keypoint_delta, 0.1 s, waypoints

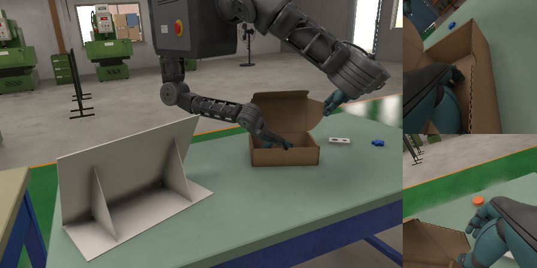R 467 356 1144, -68 74 1, 18 16 97, 37, tips 15 21 124, 21 72 125, 4 72 125, -12 73 122. L 250 516 1050, -2 100 6, -96 0 -29, 96, tips 14 24 116, 19 -120 115, 4 -126 114, -13 -120 114. Base. Camera 521, -2 35 94, 100 7 0

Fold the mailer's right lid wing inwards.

R467502505484483503507506499t500500500i501500500m500499500r500500499 L493519503491495500491505500t501492504i502508504m500510505r500500500 B500500500
